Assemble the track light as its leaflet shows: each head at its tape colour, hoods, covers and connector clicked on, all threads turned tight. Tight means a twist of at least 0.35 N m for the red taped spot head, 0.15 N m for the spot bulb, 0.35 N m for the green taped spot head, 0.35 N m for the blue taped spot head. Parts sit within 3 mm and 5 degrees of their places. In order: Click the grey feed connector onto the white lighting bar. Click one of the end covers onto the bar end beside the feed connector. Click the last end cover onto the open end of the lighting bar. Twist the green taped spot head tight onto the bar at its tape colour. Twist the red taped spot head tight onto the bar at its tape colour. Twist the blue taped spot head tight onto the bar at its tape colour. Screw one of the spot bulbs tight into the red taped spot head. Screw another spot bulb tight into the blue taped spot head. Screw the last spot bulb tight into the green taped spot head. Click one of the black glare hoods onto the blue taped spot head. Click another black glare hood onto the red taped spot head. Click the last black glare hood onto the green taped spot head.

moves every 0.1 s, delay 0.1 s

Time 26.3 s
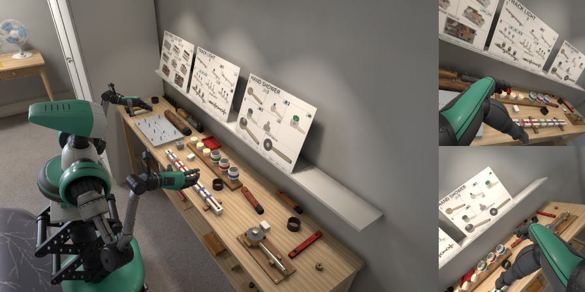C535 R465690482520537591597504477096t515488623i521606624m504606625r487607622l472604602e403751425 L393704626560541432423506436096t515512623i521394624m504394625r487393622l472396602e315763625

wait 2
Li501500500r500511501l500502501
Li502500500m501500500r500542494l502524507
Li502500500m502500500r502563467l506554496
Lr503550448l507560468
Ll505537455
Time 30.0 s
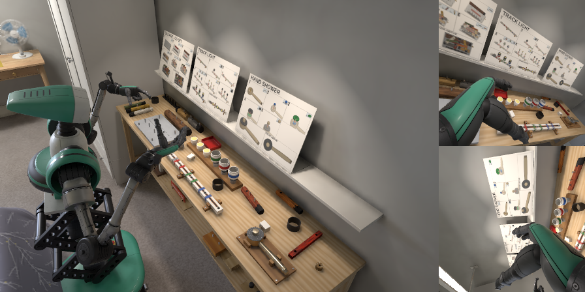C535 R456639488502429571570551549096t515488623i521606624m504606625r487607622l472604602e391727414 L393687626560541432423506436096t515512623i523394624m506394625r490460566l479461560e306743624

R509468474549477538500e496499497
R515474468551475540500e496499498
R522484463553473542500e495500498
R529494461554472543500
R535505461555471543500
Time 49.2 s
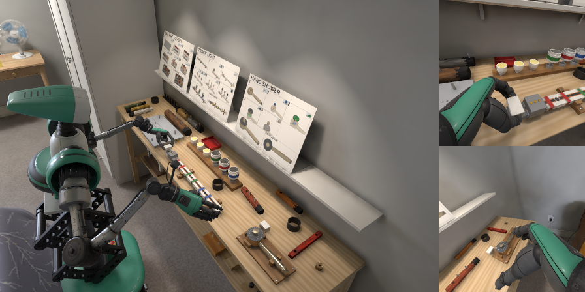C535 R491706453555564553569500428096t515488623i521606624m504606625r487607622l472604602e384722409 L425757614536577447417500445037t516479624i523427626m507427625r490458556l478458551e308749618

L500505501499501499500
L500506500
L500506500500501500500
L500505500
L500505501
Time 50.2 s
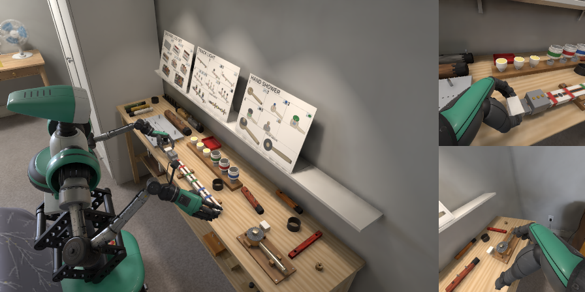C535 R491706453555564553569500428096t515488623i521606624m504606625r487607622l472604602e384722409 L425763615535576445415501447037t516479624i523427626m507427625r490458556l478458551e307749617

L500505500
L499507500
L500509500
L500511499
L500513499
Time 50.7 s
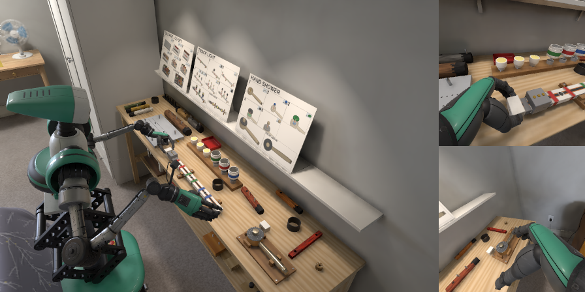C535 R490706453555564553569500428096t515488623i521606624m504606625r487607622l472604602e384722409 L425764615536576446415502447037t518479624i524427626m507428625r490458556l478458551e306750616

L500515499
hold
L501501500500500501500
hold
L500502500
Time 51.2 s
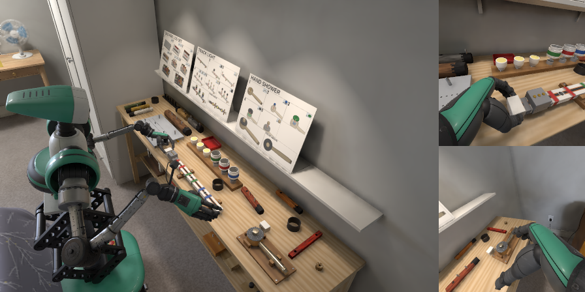C535 R490706453555564553569500428096t515488623i521606624m504606625r487607622l472604602e384722409 L426764615536576446415502447037t518480624i523427626m507428625r490458556l478458551e306750616

hold
L500502500
hold
L499502499t501470491i499516496m499514495r500499500
L499501499t500493499i500504499m500503499r500499500
L499500499499500500500t500501500i500499500m500499500r500501500
L499499499t500502500i499499500r500501500
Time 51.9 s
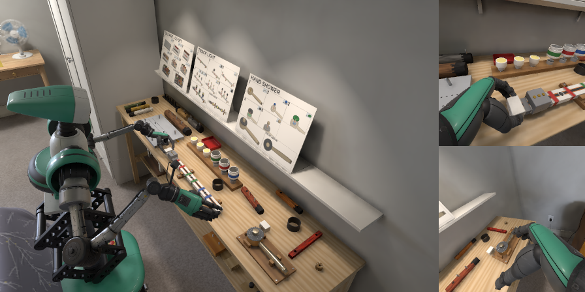C535 R491706453555564553569500428096t515488623i521606624m504606625r487607622l472604602e384722409 L425764615536576446415502447040t518481624i524426626m507427625r490457556l478458551e306750616

L499495500500501500500t500502500i499499500m500499500
L496484504501503499500t500502500i499499500m500499500
L495474504503506499500t499506500i500495500m500495500r500501502l500501501
L499474493505512499500t498507500i500492500m500491500r500501506l501503503
L505478481506516499500t498505500i501495500m499494500l501502505
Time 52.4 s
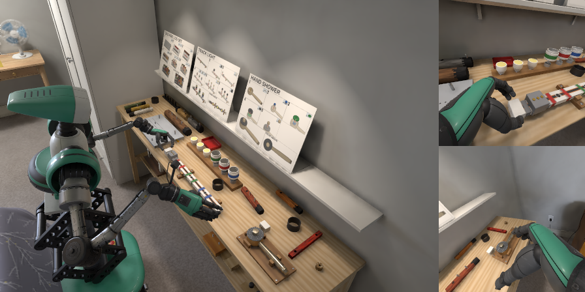C535 R491706453555564553569500428096t515488623i521606624m504606625r487607622l472604602e384722409 L424757615533577445412505453050t517486624i523421626m507422626r490459557l478459552e307746620

L509483473506517499500i500499500m499498500l500501503
L511487470506517499500t499500500r500500502l500500502
L511490468506517498500r500500502l500500502
L511492468506517498500r500500502
L511493468506517499500r500500502l501500502
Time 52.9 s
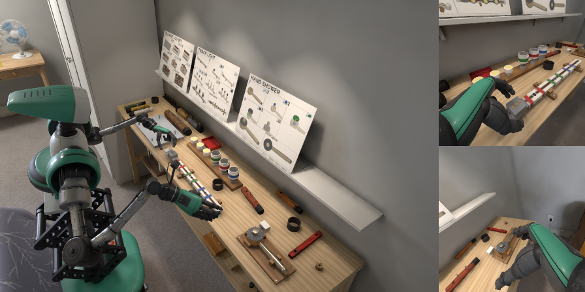C535 R491706453555564553569500428096t515488623i521606624m504606625r487607622l472604602e384722409 L428749600518583446402511484056t515489624i523418626m506418626r490459563l478461557e319744624

R500500500 L512493468506517499500r500500502
L512494468506517498500l500500502
L512494468506517498500
L511494468507517498500l500500501
L511494467507517498500
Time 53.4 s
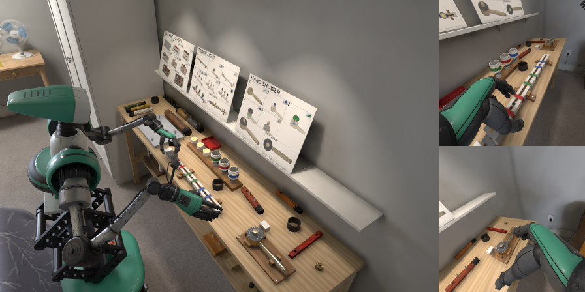C535 R491706453555564553569500428096t515488623i521606624m504606625r487607622l472604602e384722409 L434746583503588453402513518056t515489624i523418626m506418626r490459566l478461559e336742622

L511494467506517499500
L512495467506517499500
L512495467506517498500
L511494467506517498500
L511494468506517498500
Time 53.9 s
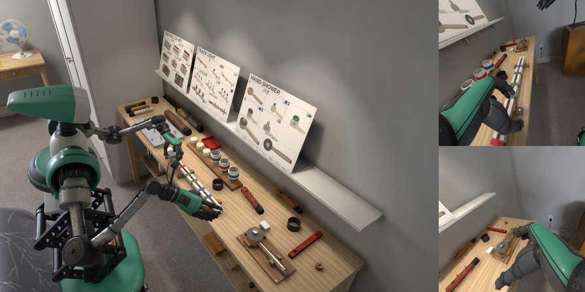C535 R491706453555564553569500428096t515488623i521606624m504606625r487607622l472604602e384722409 L440744565492593465414512550056t515489624i523418626m506418626r490459566l479461559e353737616

L511494468507517498500
L511494467507517498500
L511494466506517498500
L510494466506517499500
L510494468506516499500
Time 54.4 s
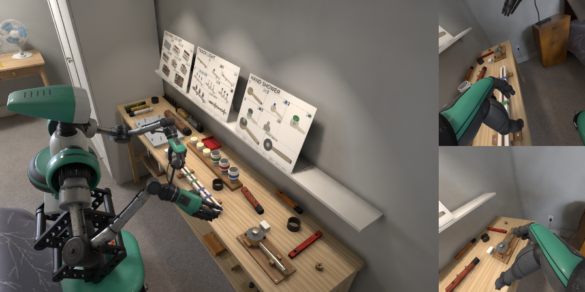C535 R491706453555564553569500428096t515488623i521606624m504606625r487607622l472604602e384722409 L446741548486597480436506576056t515489624i523418626m506418626r490459566l479461559e370729605

L510495470506515498500
L508496475505513498500
L504497486503507499500
hold
hold
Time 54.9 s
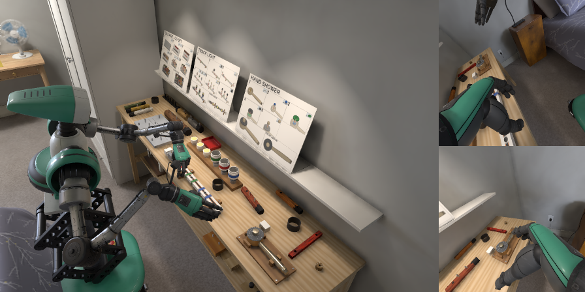C535 R491706453555564553569500428096t515488623i521606624m504606625r487607622l472604602e384722409 L450739536484598492454500589056t515489624i523418626m506418626r490459566l479461559e379722596

hold
L500500500
hold
B501497501
B503492502
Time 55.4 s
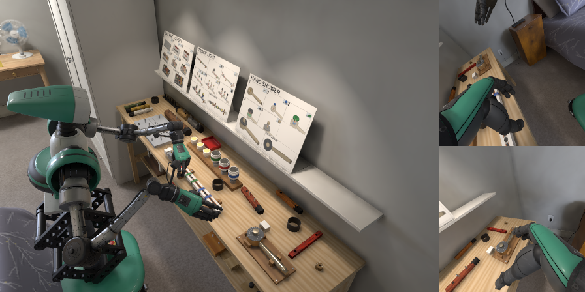C535 R491706453555564553569500428096t515488623i521606624m504606625r487607622l472604602e384722408 L450739536485598492453500588056t515489624i523418626m506418626r490459566l479461559e379722596

B505484503
B508476504
L502500497500500500500 B511468506
B513462507
B515456508
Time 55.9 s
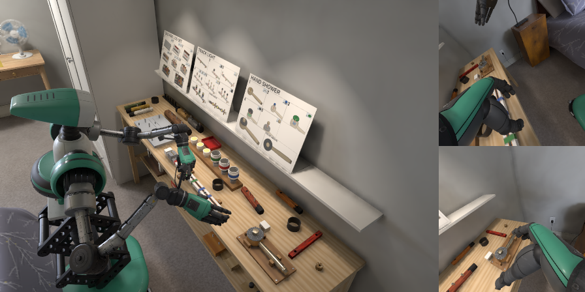C535 R502706445554564554571500429096t515488623i521606624m504606625r487607622l472604602e396722398 L460739527485598491451501587056t515489624i523418626m506418626r490459566l479461559e387722586

L500500500 B517450509
B519445510
B520441511
B521437512
B522435512
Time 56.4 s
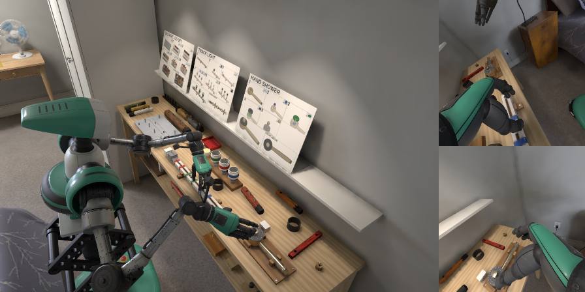C535 R527706429552564556573500432096t515488623i521606624m504606625r487607622l472604602e423722378 L481739509485598490448501585056t515489624i523418626m506418626r490459566l479461559e406722565

B523433512
B524433513
B524433513
B523434512
B521436512
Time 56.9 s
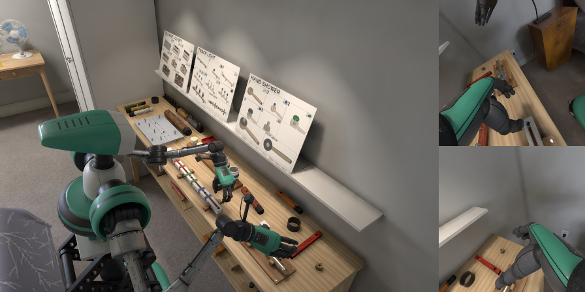C535 R558707411549565558577500436096t515488623i521606624m504606625r487607622l472604602e456722355 L508739489486598490444500583056t515489624i523418626m506418626r490459566l479461559e431722541

B520439511
B519443510
B518448510
B516454509
B514460508
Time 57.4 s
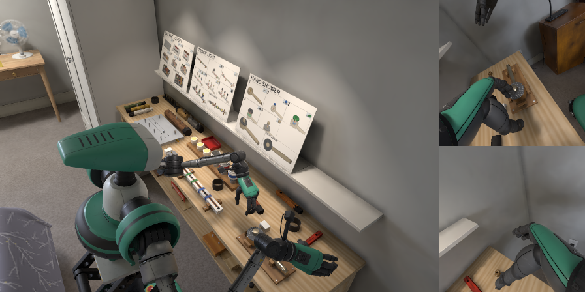C535 R584707396547564560579500439096t515488623i521606624m504606625r487607622l472604602e483722337 L531739473486598489441500581056t515489624i523418626m506418626r490459566l479461559e451722522

B512466506
B509473505
B506481504
B504489502
hold
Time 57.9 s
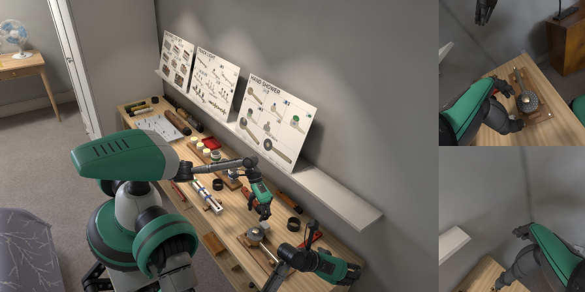C535 R595707391546564561580500440096t515488623i521606624m504606625r487607622l472604602e496722330 L541739466486598489440500580056t515489624i523418626m506418626r490459566l479461559e460722514

hold
hold
hold
hold
hold
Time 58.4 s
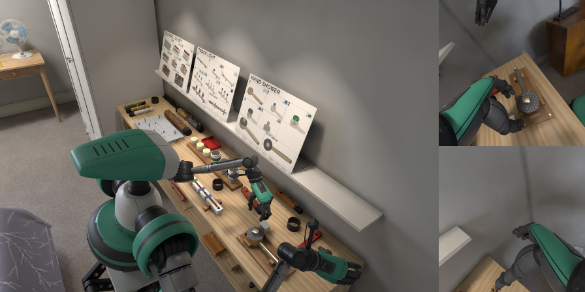C535 R595706391546564561580500440096t515488623i521606624m504606625r487607622l472604602e496722330 L541739466486598489440500580056t515489624i523418626m506418626r490459566l479461559e461722514

hold
L506507504
L514515507500501500500
L519520509
L519521509501501500500e508491493
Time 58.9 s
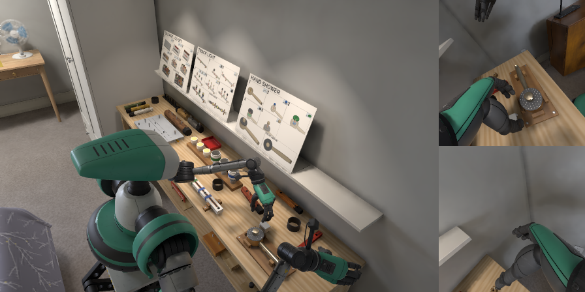C535 R595706391546564561580500440096t515488623i521606624m504606625r487607622l472604602e496722330 L546745469486598489440500580056t515489624i523418626m506418626r490459566l479461559e463721512

L515520508e506489498
L510517506e504492500
L505510504500500499500e501496501
hold
hold
